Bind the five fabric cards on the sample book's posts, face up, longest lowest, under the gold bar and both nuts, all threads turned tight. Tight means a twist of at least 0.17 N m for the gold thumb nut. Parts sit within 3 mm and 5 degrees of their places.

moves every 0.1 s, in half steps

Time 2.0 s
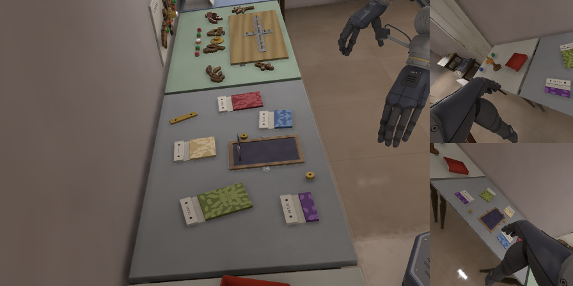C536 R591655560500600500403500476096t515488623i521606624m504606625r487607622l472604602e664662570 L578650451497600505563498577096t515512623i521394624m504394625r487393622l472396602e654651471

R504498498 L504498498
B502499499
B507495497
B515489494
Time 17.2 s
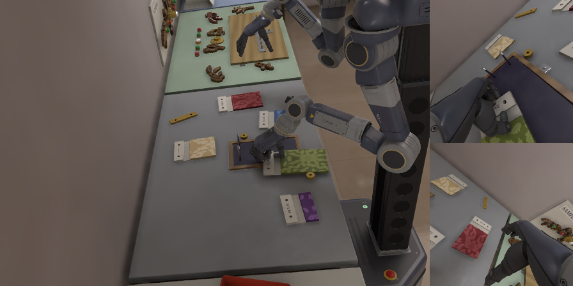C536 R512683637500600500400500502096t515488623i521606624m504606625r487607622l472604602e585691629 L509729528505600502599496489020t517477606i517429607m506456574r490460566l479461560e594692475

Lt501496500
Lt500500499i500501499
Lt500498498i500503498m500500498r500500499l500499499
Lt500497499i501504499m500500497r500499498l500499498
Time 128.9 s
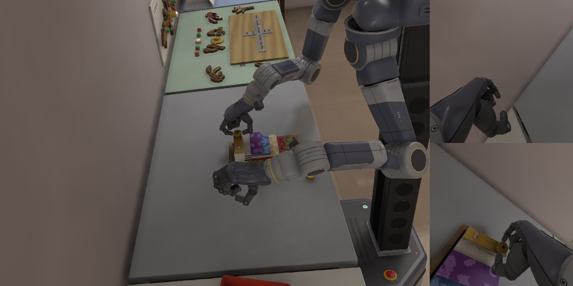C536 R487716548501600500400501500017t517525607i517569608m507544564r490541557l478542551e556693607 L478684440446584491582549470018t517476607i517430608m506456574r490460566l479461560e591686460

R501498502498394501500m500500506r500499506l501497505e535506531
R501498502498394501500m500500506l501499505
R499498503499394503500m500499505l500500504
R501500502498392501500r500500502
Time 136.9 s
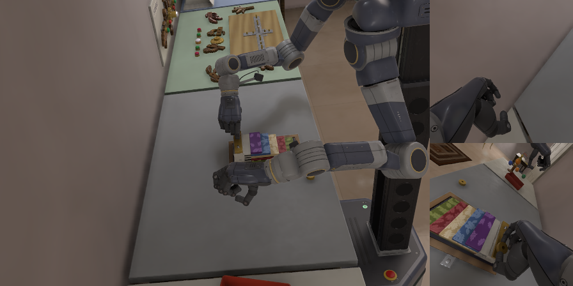C536 R486716549500600500482500402011t517528606i518565608m507543565r490541558l479540553e542684623 L478684440446584491582549470018t517476607i517430608m506456574r490460566l479461560e591686460

R503500503500610500500
R502500504500610500500m500501498r499501499l500501499
R502500504503608501500
R502500504503606501500
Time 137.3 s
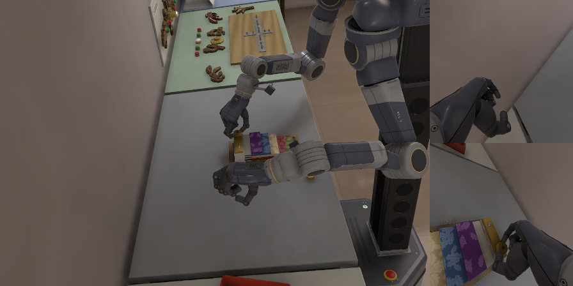C536 R486716549500600500416500446012t518528606i518565608m507544563r490542557l478542552e559693614 L478684440446584491582549470018t517476607i517430608m506456574r490460566l479461560e591686459

R502500504500604500500i501491496m500501499r500501499
R502500504500604500500e461494475
R502500504500608500500
R502500504500610500500
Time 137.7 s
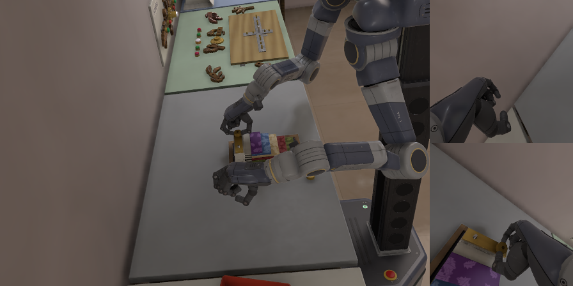C536 R486716549500600500403500523012t519528606i518565608m507545562r490543556l478542551e554693608 L478684440446584491582549470018t517476607i517430608m506456574r490460566l479461560e591686459

R501500502500600500500
R501500502500584500500t500506498i501492497
R502498504500554500500t500503499i500497499
Rt500499500i500501500
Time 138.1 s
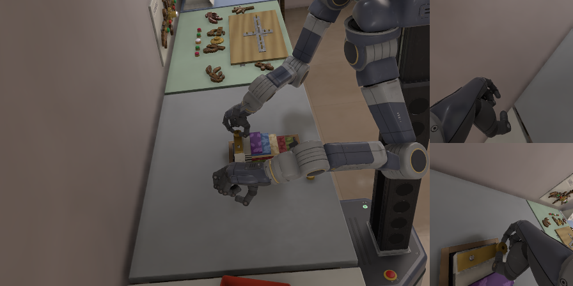C536 R486716549500600500427500568012t518528607i518565608m507545562r490543556l478542551e543688597 L478684440446584491582549470018t517476607i517430608m506456574r490460566l479461560e591686459

R502500504500478500500t500498500i500502500
R502500504500440500500t500496501i500504500e528514545
R503500503500414500500t500497500
R503500501499398498500
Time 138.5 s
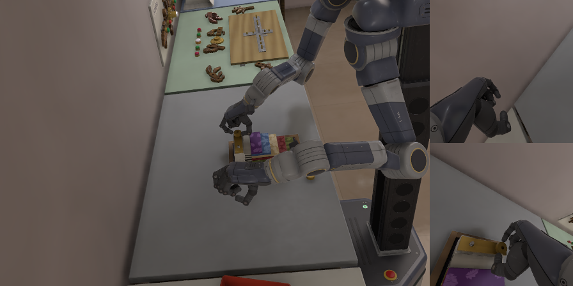C536 R486716549500600500407500536017t519525607i518568608m507545562r490543556l478542551e548691604 L478684440446584491582549470018t517476607i517430608m506456574r490460566l479461560e591686460

R504498500498392501500t499500499m500499504r500499502l500499501
R502496499498394501500m500498507r500498506l501497503
R502498499498394501500t499501500m500499508l501498505e527502532
R501498502499394503500m500500507r500499503
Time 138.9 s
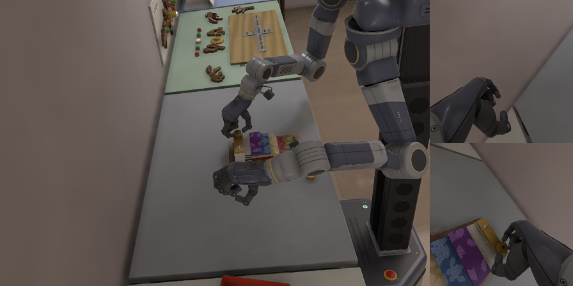C536 R487716549501600500414501449017t518525606i518569608m507544570r490541562l479539555e560694613 L478684440446584491582549470018t517476607i517430608m506456574r490460566l479461560e591686459

R501498502499394503500r500500502l500500502
R501500502500392500500m499500503r500500502l500500502
R502500504499390498500
R502498504499390498500r500500502l500500502
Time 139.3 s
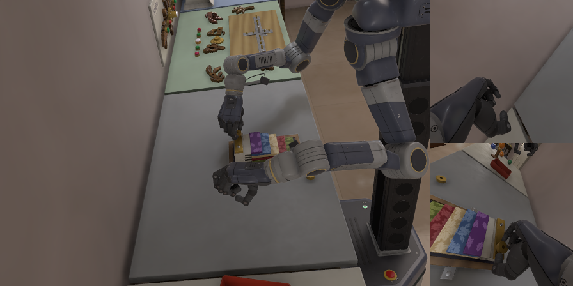C536 R486716549500600501478501402017t518525607i518569608m506544574r490541564l478539558e548688622 L478684440446584491582549470018t517476607i517430608m506456574r490460566l479461560e591686459

R503498501499390498500r500500502
R502498499499388498500r500500502l500500502
R502496499497388499500l501500501
R500496500498390501500
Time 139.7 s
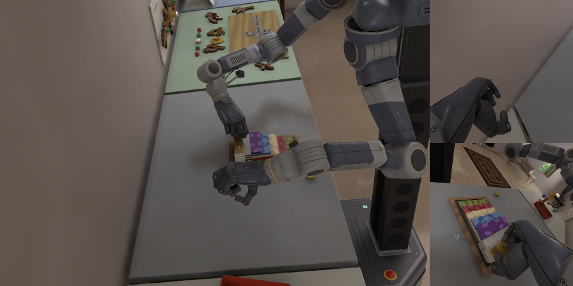C536 R486716549500600500558500419016t518525607i518569608m506544574r490541566l479539559e527674620 L478684440446584491582549470018t517476607i517430608m506456574r490460566l479461560e591686460

R503498501500400500500e426434442
R503498501500412500500
R501498502500440500500
hold
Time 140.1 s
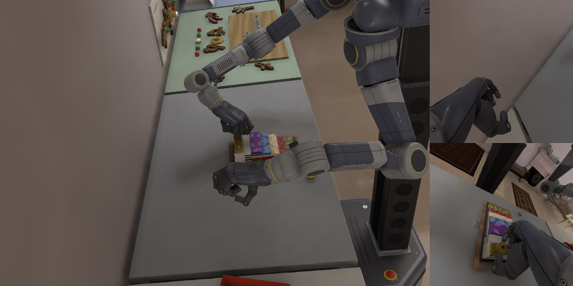C536 R486716549500600500592500461016t518525607i518569608m506544574r490541566l479539559e515663608 L478684440446584491582549470018t517476607i517430608m506456574r490460566l479461560e591686460

R503498503500496500500
hold
Rt500501500i500498500
R501500502t500505500i500494500
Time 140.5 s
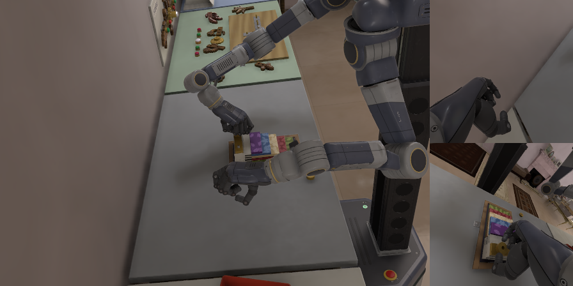C536 R486716549500600500592500461015t518526607i518568608m506544574r490541566l479539559e514662608 L478684440446584491582549470018t517476607i517430608m506456574r490460566l479461560e591686460

R502502504498498501500
Ri500494500
Rt500500499i501498498
Rt500503498i501495497m500500498r500500498l500500498
R502500504501502502500t500506497i501492496m501500497r500500497
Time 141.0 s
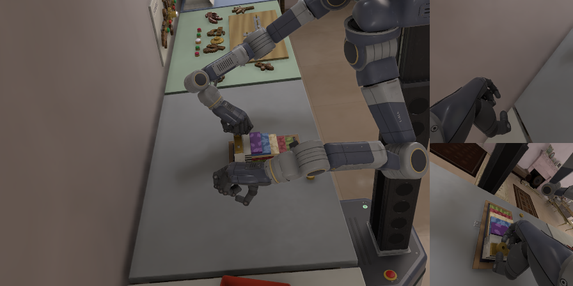C536 R486716549500600499592500462012t517528606i518565608m506544573r490541565l479539559e515663608 L478684440446584491582549470018t517476607i517430608m506456574r490460566l479461560e591686459

R502500504501522502500i501492496l501500497
R502500504500552500500t501504498i501494497m500500497r500500497
R503500503499580498500m500500497r500500497l501501497
R503500503500598500500t501505498i501493497m500500497e563554562
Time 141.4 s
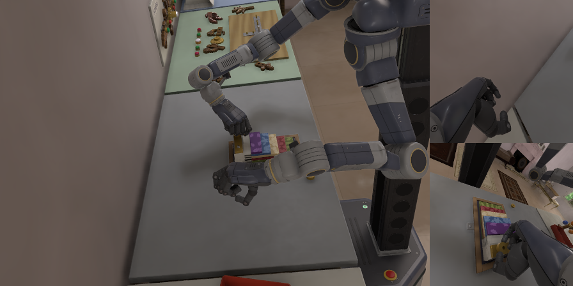C536 R486716549500600500573500432012t517528606i517566608m506544569r490541562l479539556e521669615 L478684440446584491582549470018t517476607i517430608m506456574r490460566l479461560e591686459

R503500503500608500500t501506498i502492497m500500497r500500497l500500498
R502500504500610500500m500500497l500500498
R502500504500610500500m500500497r500501497l500500498
R502500504498612501500m500500497l500501498
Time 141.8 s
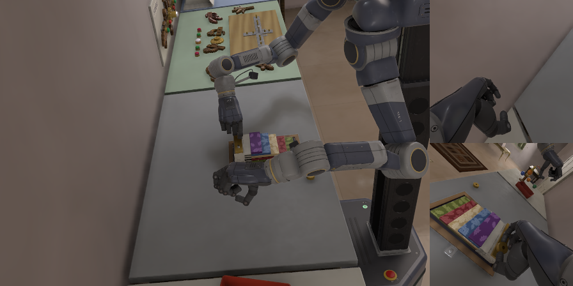C536 R486716549500600501501501400011t517528606i518566608m506544565r490541559l479540553e539682624 L478684440446584491582549470018t517476607i517430608m506456574r490460566l479461560e591686460

R502500504498612501500
R502500504500610500500m500501498r500501498l500501499
R502500504500608500500
R503500503500608500500
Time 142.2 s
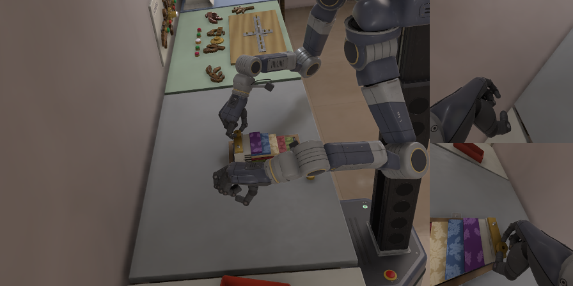C536 R486716549500600500434500425012t517528606i519566608m506544563r490542557l479541552e558693617 L478684440446584491582549470018t517476607i517430608m506456574r490460566l479461560e591686459

R502500506500606500500e513510464
R502500506502606499500
R502500504503608501500
R502502504501608502500
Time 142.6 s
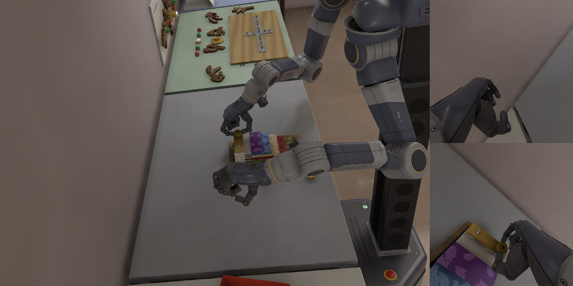C536 R487716549501600500400501494012t518528606i519566608m506545563r490542556l478541551e555693609 L478684440446584491582549470018t517476607i517430608m506456574r490460566l479461560e591686459

R502500504500604500500
R502500504500592500500
R502500504500568500500t500503499i500496498
R502498504500534500500t500501500i500500499e474486479
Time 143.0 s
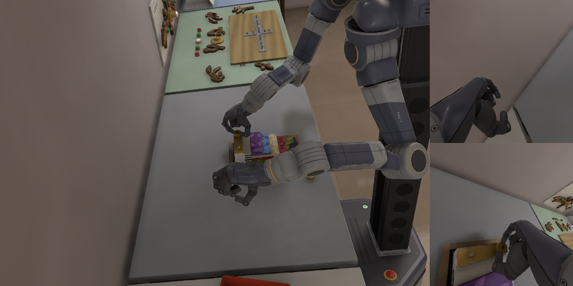C536 R486716549500600500424500565012t518528606i519565608m506545563r490542556l478541551e543688597 L478684440446584491582549470018t517476607i517430608m506456574r490460566l479461560e591686460

R502498504500496500500t500499500i500502500
R502500504500458500500t500497500i500503500
R502500504499428498500i500503500
R503500503499410498500
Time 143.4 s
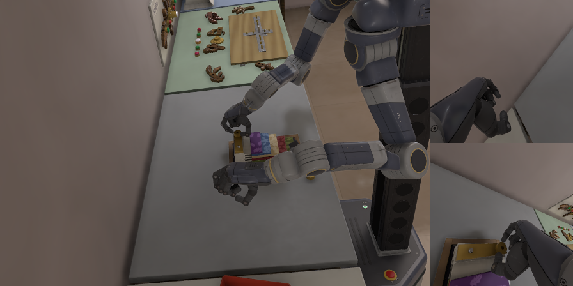C536 R486716549500600501415500552015t519526607i518567608m506545563r490542556l478541551e546690603 L478684440446584491582549470018t517476607i517430608m506456574r490460566l479461560e591686460

R504500500498400501500
R504498498498398501500t499500500m500499503r500499502l500499502e566516544
R502496499498398501500i499500500m500499507r500499504l500499503
R500498500498398501500m500498507
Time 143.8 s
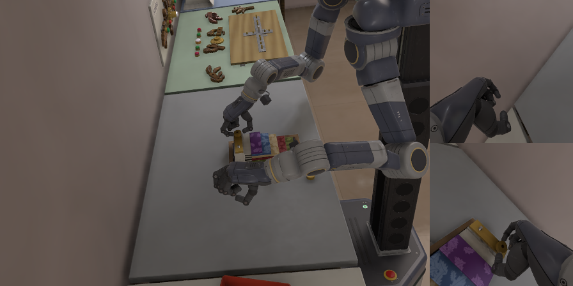C536 R487716549501600501404501472016t518525607i518569608m506544566r491541558l478540553e559694612 L478684440446584491582549470018t517476607i517430608m506456574r490460566l479461560e591686460

R500498500498398501500m500500506r500499506l501499505e492492538
R501498502498400501500m500500504
R502498504498400501500m500501503r500500504l500499504
R503500503498398501500m500500502r500500502l500500502
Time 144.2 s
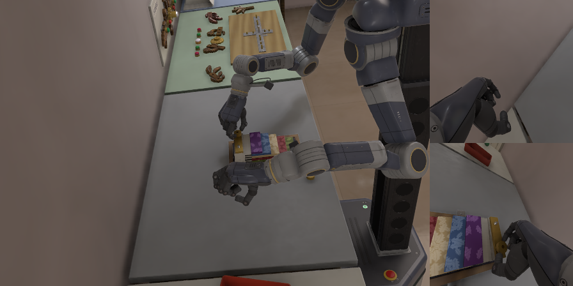C536 R486716549500600501442501419016t517525607i517569608m506543572r491540564l479539557e552690621 L478684440446584491582549470018t517476607i517430608m506456574r490460566l479461560e591686460

R503498501498404501500m500500502r500500502
R502496499499416498500
R503496501499438498500e438460507
R503498501498470501500
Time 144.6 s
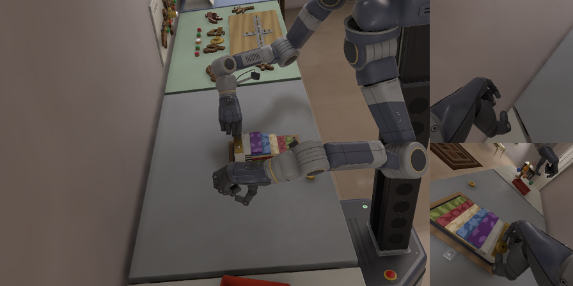C536 R486716549500600500505500400016t517525607i517569608m506543574r491540566l479539559e537680625 L478684440446584491582549470018t517476607i517430608m506456574r490460566l479461560e591686460

Rl500500501
R503498501
hold
Rt500505500i500495500
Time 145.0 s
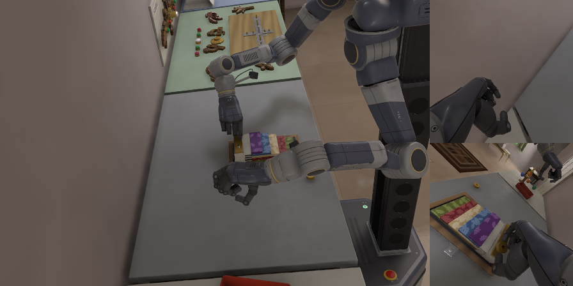C536 R487716549499600500512500401016t517525607i517569608m506543574r491540566l479539560e536680625 L478684440446584491582549470018t517476607i517430608m506456574r490460566l479461560e591686460

R503500501502498499500
Ri500499500
Rt500500499i500499499
Rt500500499i501496498m500500499l500500499
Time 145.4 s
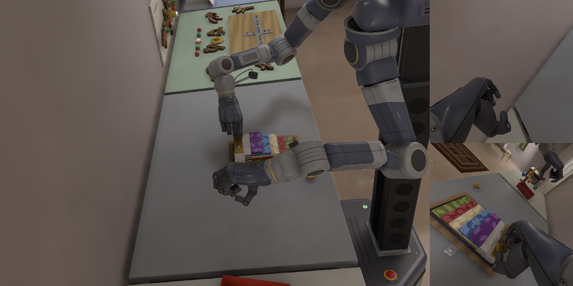C536 R487716549500600501513501401012t517529607i517567608m506543574r491540566l479539560e536680625 L478684440446584491582549470018t517476607i517430608m506456574r490460566l479461560e591686460

R503500501498502501500t500503498i501492497m500500497r499500497l501500497
R503500501498516501500t500506497i501491496
R502500504500542500500i501492497m500500497r500500497
R502500504500568500500t501507498i501492497m500500497r500500497l501500497
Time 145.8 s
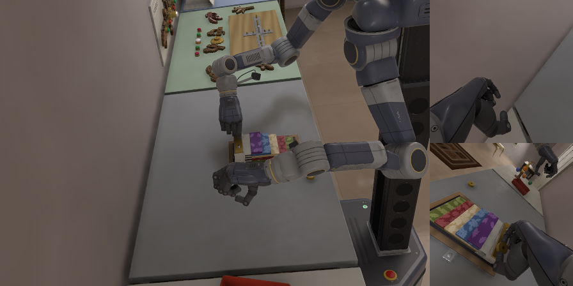C536 R487716549500600500498500400011t517528606i517565607m506543571r490540563l479539557e540682625 L478684440446584491582549470018t517476607i517430608m506456574r490460566l479461560e591686460

R502500504500588500500m500500497
R502500504500598500500m500500497r500500497
R502500504500600500500m500500497r500500497l500500498
R502502504500602500500
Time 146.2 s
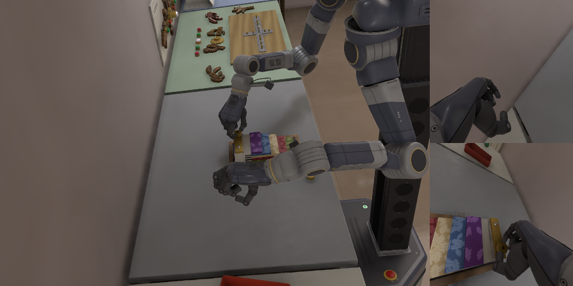C536 R487716549500600500434500424011t517529606i517565608m506543567r490540560l479539554e556691619 L478684440446584491582549470018t517476607i517430608m506456574r490460566l479461560e591686459

R502502504500602500500m500500497r500501497l500501498
R502502506500602500500
R502502506502602499500e465494474
R502502504502602499500m500501498r499501499l500501499
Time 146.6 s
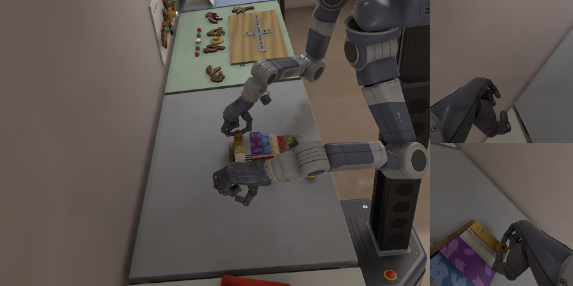C536 R487716549501600500400501491011t518529606i517565608m506543564r490541557l479540552e557693611 L478684440446584491582549470018t517476607i517430608m506456574r490460566l479461560e591686459

R502502504501602502500
R502500504501596502500
R502500504500584500500m500501499r500502499l500501499
R502500504500562500500t500504498i501495498r500501500
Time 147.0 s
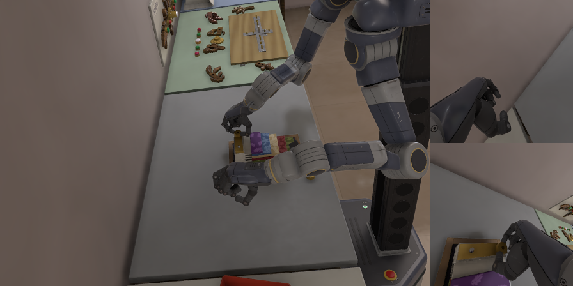C536 R487716549499600500418500558012t518528606i517565608m506545563r490542556l478541551e544689600 L478684440446584491582549470018t517476607i517430608m506456574r490460566l479461560e591686460

R503500503500532500500t500501500i500499500m500500501r500499500l500499500
R503500503499496498500t501499500i500502500m500499501l500499501
R502500504499460498500t500497501i499503500r500499500e514508533
R502500504500430500500
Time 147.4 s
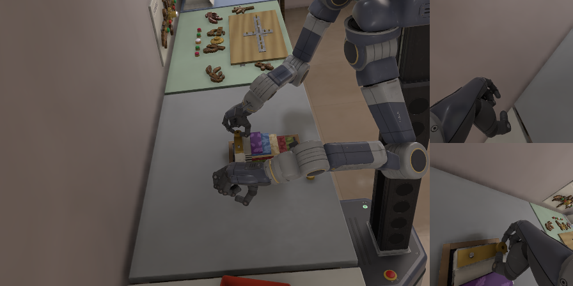C536 R487716549500600500418500558014t518527606i517567608m506544563r490541557l478541552e544689600 L478684440446584491582549470018t517476607i517430608m506456574r490460566l479461560e591686460

R503500503500412500500t500498500i500502500
R503498501500404500500t499499499
R502498499498400501500m500500502r500500502l501500502
R502498499499400503500m500500506r500499504l501498503e550510535
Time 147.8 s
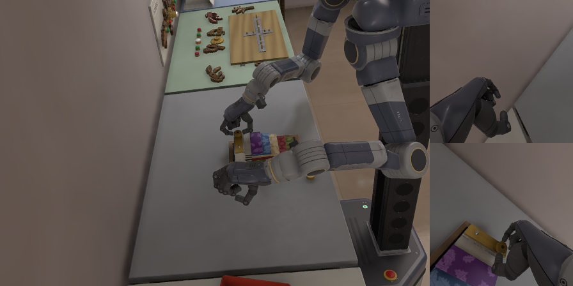C536 R487717549501600500400501492017t517525606i517569608m506544564r490541557l478541552e557693610 L478684440446584491582549470018t517476607i517430608m506456574r490460566l479461560e591686460

R503498501499400503500l501499505
R501498502500400500500m500500506r500500506
R501498502500402500500m500500505r500500504l500500503
R502500504498402501500r500501503
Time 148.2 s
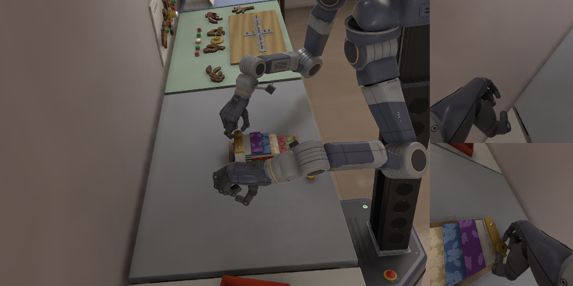C536 R487716549500600501432501426017t517525606i517569608m506544571r490540563l478540557e556692619 L478684440446584491582549470018t517476607i517430608m506456574r490460566l479461560e591686459

R502500504500400500500m500500503r500500502l500500502
R501498502499400498500r500500502
R503498501499400498500
R503498501499400498500
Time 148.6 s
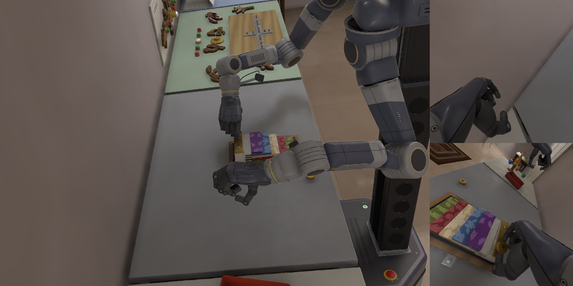C536 R487717549500600500491500400017t517525606i517569608m506544574r490540566l478540559e539682625 L478684440446584491582549470018t517476607i517430608m506456574r490460566l479461560e591686460

R503498501500400500500
R502496499498406501500
R500496500500418500500e431444460
R501498502500440500500
